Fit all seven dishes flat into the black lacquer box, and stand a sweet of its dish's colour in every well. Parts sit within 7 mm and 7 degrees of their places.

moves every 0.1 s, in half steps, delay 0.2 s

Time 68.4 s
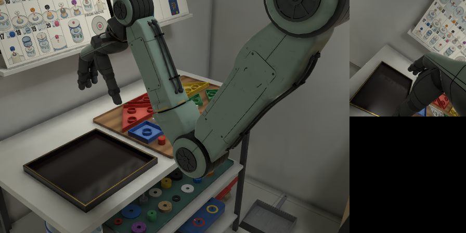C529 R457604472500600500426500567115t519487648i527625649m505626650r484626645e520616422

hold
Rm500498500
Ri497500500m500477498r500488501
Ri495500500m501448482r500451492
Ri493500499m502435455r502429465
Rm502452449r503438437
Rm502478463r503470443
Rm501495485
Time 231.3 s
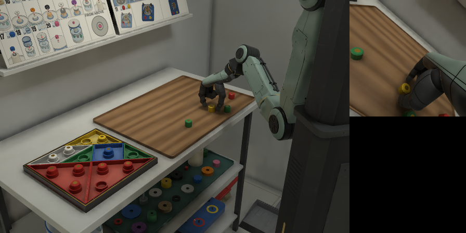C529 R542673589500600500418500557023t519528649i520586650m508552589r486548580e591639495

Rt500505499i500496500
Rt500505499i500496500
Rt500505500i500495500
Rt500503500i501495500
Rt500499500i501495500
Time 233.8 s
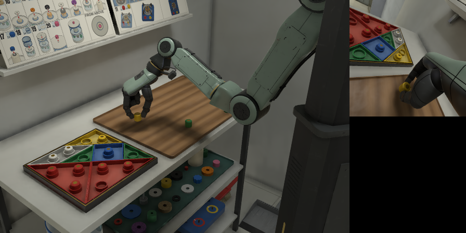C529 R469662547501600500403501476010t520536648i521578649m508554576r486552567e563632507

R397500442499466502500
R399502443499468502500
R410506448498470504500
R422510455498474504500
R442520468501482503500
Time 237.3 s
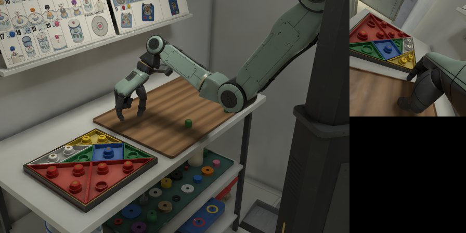C529 R469663551499600500413499451031t519522648i520591650m508552590r487548580e554626515

R606502573501514498500
R603502574499514497500
R604502572499514497500
R606502573501514498500
R605500575501514498500
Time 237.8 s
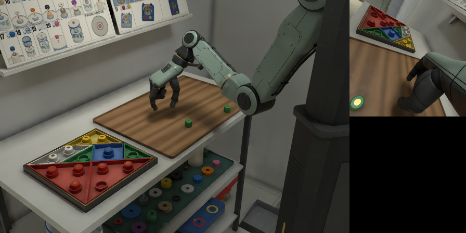C529 R498663572499600500407499464031t519522648i520591650m508552590r487548580e569630518

R604500572499514497500
R604502572499514497500
R605502575502514496500
R605500575502514496500
R606500573499514497500
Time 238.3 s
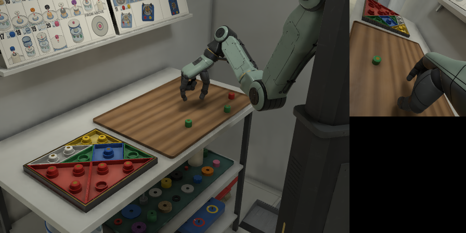C529 R527663592499600500403499477031t519522648i520591650m508552590r487548580e580630524

R606500573501514498500
R604500572501514498500
R596502568501514498500
R582504559501512498500
R557512538501508498500
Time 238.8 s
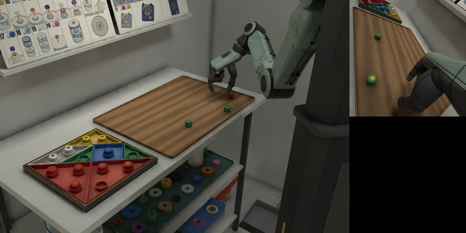C529 R556663612499600499400499490031t519522648i520591650m508552590r487548580e590625535

R530520520501504498500
R510514507
R502504501
hold
hold
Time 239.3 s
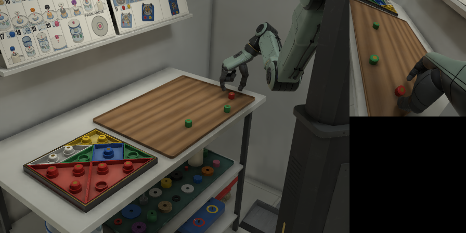C529 R567667619500600499400500495031t519522648i520591650m508552590r487548580e596621541

R498516499t500503500i500497500
R498532499t500504500i500496500
R500532500
R500520500t500503500i500496500
R500510500t500503500i500496500
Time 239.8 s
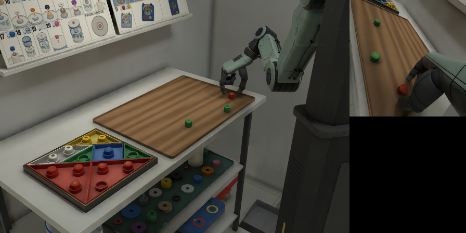C529 R567671619500600500400500495027t520525648i520588650m508552590r487548580e596621541

hold
R500500500t500503500i500496500
hold
Rt500503500i500496500
Rt500503500i500496500
Ri500496500
Rt499503500i500496500
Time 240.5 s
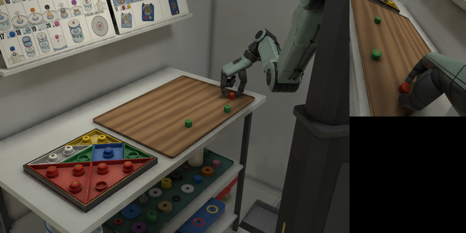C529 R567673619500600500400500495018t520530648i520582650m508552590r487548580e596621540

Rt500503500i501496500
R500496500t500503500i501496500
R500480500t500503500i500496500
R496462495t500499500i499500500
R477454470500496500500t500503499i500496499m500500499r500500499
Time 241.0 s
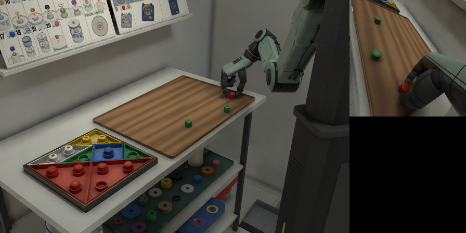C529 R567672619500600500400500495012t519533648i521577650m508552590r487548580e596621540

R456456441500492500500t501507498i501493498m500499496r500500496
R440470419500488500500t501510498i501491498
R430486405498486499500i501492498m500500496r500500496
R425496398497484501500t501509498i502491498m500500496r500500497
R425500398497484501500t501509498m500500496r500500497
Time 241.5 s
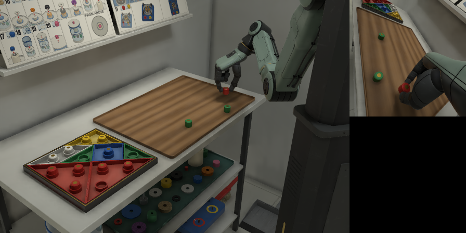C529 R556662605500600501401500489010t520534648i521575650m508552586r487548576e592626533

R425502398497486501500m500500496r500501497
R425502398497486501500i501491497m500500496r500501497
R425502398497484501500
R425502398497484501500m500500496r500501497
R425502398499484502500
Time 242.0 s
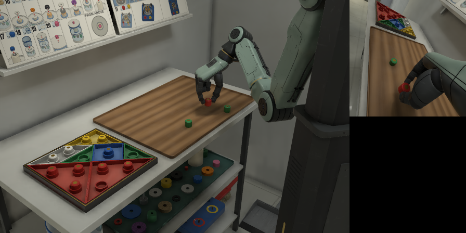C529 R535662577501600501403501475010t520534648i522575650m508552580r487549571e586634514

R425500398499484502500
R425500398497486501500m500502498r500501498
R426502400497486501500
R426502400498484504500
R425500398498484504500
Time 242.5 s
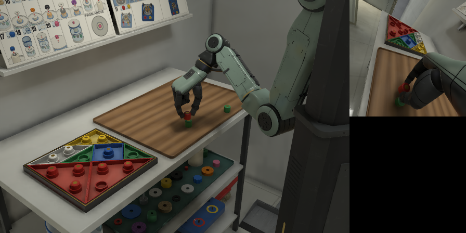C529 R514662549501600501408502461011t520534648i521575650m508553576r486551568e583638500

R425500398499486502500
R425502398497486501500
R425500398496486503500
R426500400498486504500
R424500399499484502500
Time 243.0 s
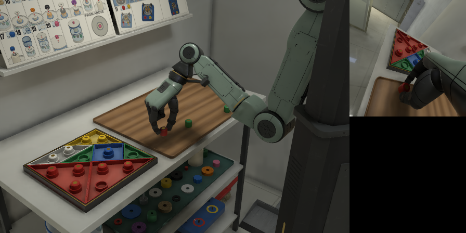C529 R493662521501600501415501448011t520534648i521575650m508554576r486551567e579638493

R425500398499484502500
R425502398498486504500
R424500399498486504500
R425500398497486501500
R426502400497486501500
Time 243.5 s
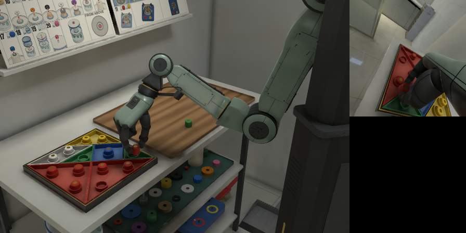C529 R473662493501600501423501436011t520534648i521575650m508554576r486551567e569637490

R431508408498486504500
R440514419498488504500
R461524446499492502500
R478528473
R491518491498498504500
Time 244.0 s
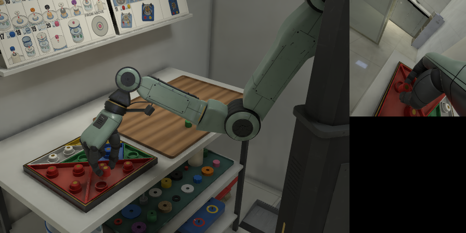C529 R454664468501600500432501427011t520534648i521575650m508554576r486551567e554632486

hold
R500502500
hold
Rt501507499i500494499
R500506500t500502500i500498500
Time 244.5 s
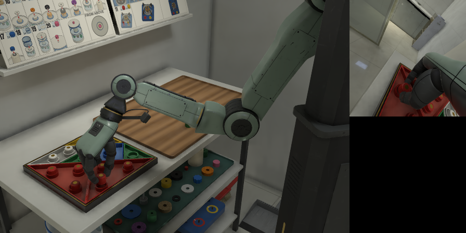C529 R453668466500600500433500426011t520534648i521575650m508554576r486551567e552631485

R498512499t500499500i500501500
R498516499
R500516500t500499500
R500512500t500499500i500501500
R500506500t500497500i500503500
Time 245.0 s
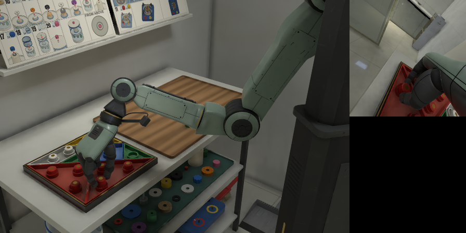C529 R452670466500600500433500426014t519533648i521577650m508554576r486551567e553631485

Rt500493500i499508500m500499503r500499503
Rt500490500i498511500m500499507r500498507
Ri498510500r500498509
Ri499506500m500500507r500498508
Ri500504500m500500507r500499505
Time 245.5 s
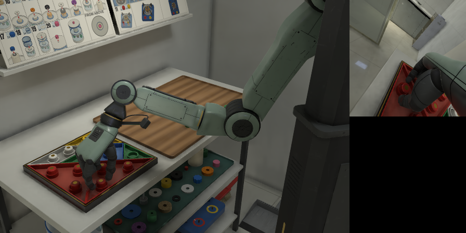C529 R452672466500600500433500426026t519525649i520586650m508553580r487549572e553631485

Ri500504500m500500506r500500503
R500498500i500504500m500499504
R500482500m500500502r500500501
R502466505500502500500i499504500r500500501
R519464528500508500500i500501500
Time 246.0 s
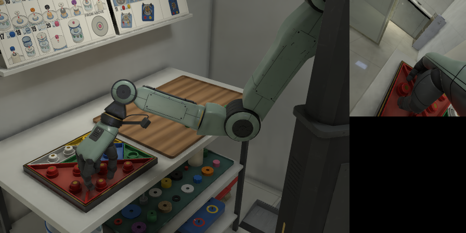C529 R453671466500600500433500426031t519522648i520590650m508552589r487548579e553631485

R541472555500516500500i500499500
R556482579500522500500
R565492592501526498500
R569500597501528498500
R569502597501528498500
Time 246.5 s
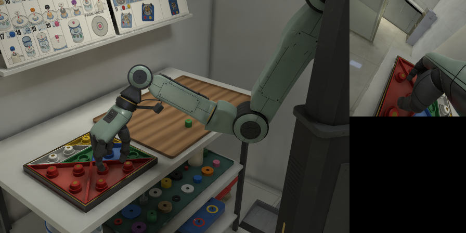C529 R462663479499600500423499436031t519522648i520591650m508552589r487548580e560634487

R569502597501528498500
R571502598501526498500
R571502598501526498500
R569502597502528496500
R569502597502528496500
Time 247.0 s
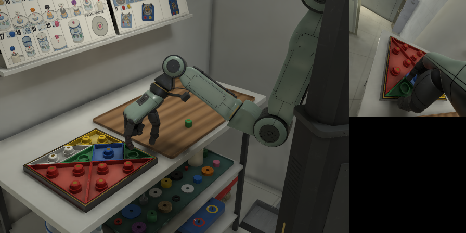C529 R481663506499600499409498458031t519522648i520591650m508552589r487548580e577639489

R569502597501528498500
R569502597501528498500
R569502597502528496500
R569502597504528497500
R569502597504526497500
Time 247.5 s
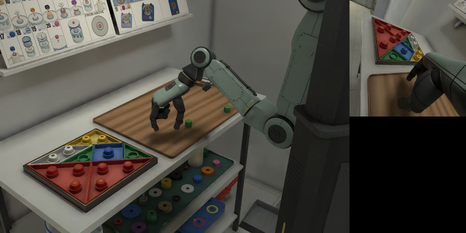C529 R500663533499600499401499484031t519522648i520591650m508552589r487548580e587640488

R565502588501524498500
R553504575501522498500
R535514550502514496500
R517522524502508496500
R506514510
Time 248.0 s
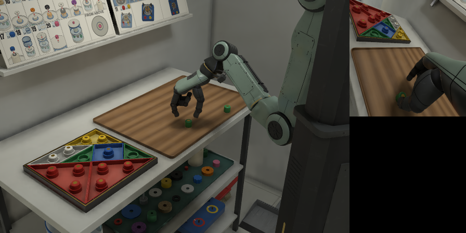C529 R517664556499600499400499507031t519522648i520591650m508552589r487548580e589640491

hold
hold
hold
R500518500t500503500i500497500
R500534500t500505500i500496500
R500530500i500496500
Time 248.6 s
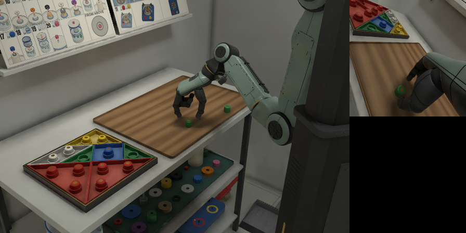C529 R518666558500600500400500509031t519522648i520591650m508552589r487548580e589640491

R500520500t500504500i500496500
R501512498t500503500i500496500
Rt500503500i500496500
R500500500t500503500i500496500
Rt500504500i500496500
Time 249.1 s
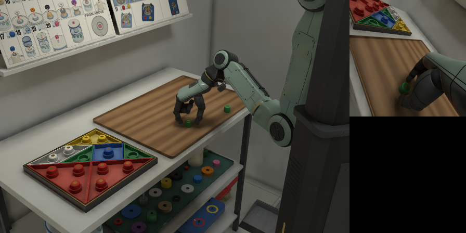C529 R518673558500600500400500509023t519527649i520586650m508552589r487548580e590640489

Rt500504500i500496500
Rt500504500i500496500
Rt500504500i500496500
Rt500504500i501496500
Rt500504500i501496500
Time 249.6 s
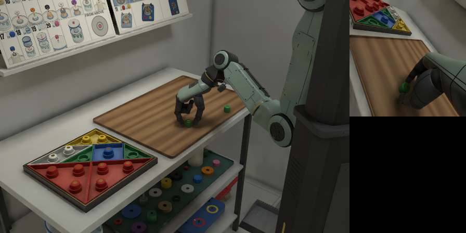C529 R518673558500600500400500509015t520532649i520580650m508552589r487548580e590640489

R500496500t500499500i500499500
R500482500t500503499i500497499m500500499r500500499
R497466496t501507498i501493498m500500496r500500497
R482456479t501510497i501491497r500500496
R462456456m500500496
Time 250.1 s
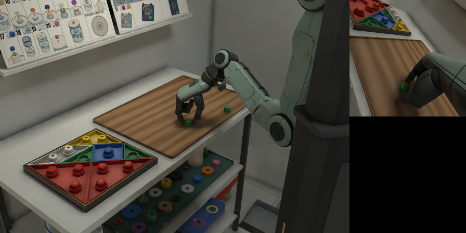C529 R518671558500600500400500509012t519534649i521578650m508553589r487548580e590640489

R442468434t501509498i501491498m500500496r500500497
R430482418m500500496r500500497
R424492413m500500496r500500497
R424498413m500500496r500501497
R424500413m500500496r500501497
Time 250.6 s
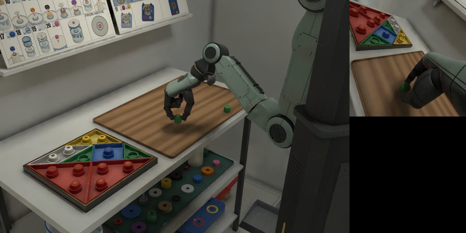C529 R506662544501600500400501509010t520536648i521576650m508553583r487549574e588640488

R424500413
R424502413m500501497r500501497
R424504413
R431508421
R442516434r500501498
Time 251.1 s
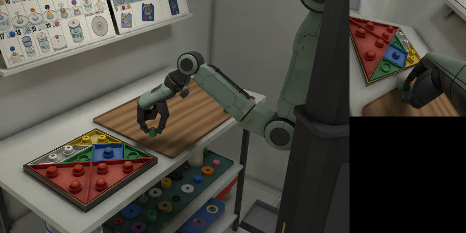C529 R485662520501600500400501509010t520536648i521576650m508553578r487550570e584640486

R463524458
R483526480
R495518493
hold
hold
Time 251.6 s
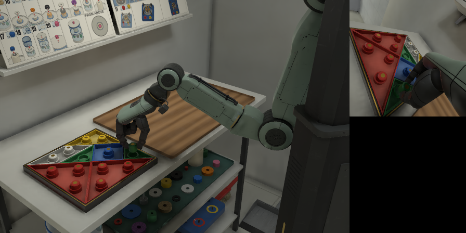C529 R472667504501600500400501509010t520536648i521576650m508554576r486551567e579639485

hold
R499506502t500505499i500496499
R501512503t500499500i500499500
R502516501i500501500
R500518500t500499500
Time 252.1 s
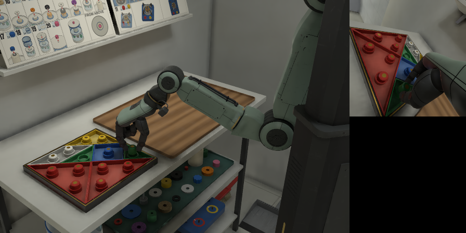C529 R472668504500600500400500509011t520535648i521576650m508554576r486551567e580639485

R500512500i500501500
R500506500t500499500i500502500
Rt500495500i499507500m500500501r500500501
R500500500t500494500i499509500m500501504r500498506
R500492500500500500500i498511501m500500506
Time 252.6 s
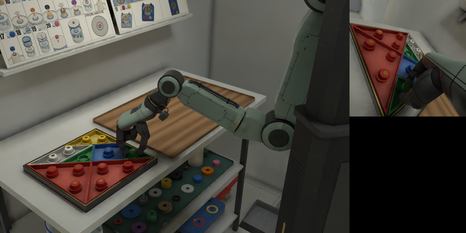C529 R472671504500600500400500509013t519533649i521577650m508554576r486551567e581639485

R500486500t500496500i499510501m500496507r500499506
R500488500i499508501m500498507r500499507
Ri500501500m499501504
Rt499501500i500497500m499501505
Rt500501500i501495500m500500503r500500502
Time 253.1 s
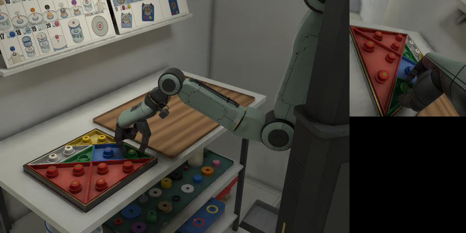C529 R472669504500600500400500509024t520527648i519588650m508551584r487549575e581639485

R500498500t500497500i500501500m500500502
R504486505t500494500i500504500m500500501
R513472514
R535474536500502500500m500500501
R560484558
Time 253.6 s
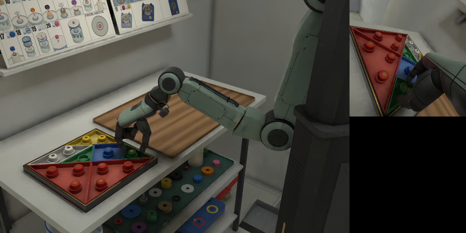C529 R472668505500600500400500509026t520525648i520588650m508552589r487548580e581639485

R577492574500502500500
R584496582500504500500
R587500584501504498500
R586502585501504498500
R586502585501504498500
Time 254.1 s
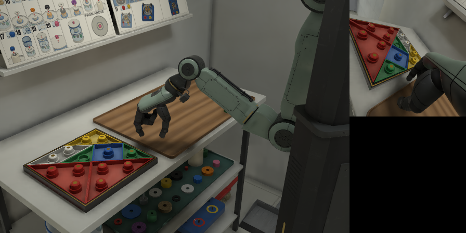C529 R489663521499600500401499511031t519522648i520591650m508552589r487548580e589640484

R587502584501504498500
R589502585499504497500
R588500586500504496500
R585500587502504496500
R586502585501504498500
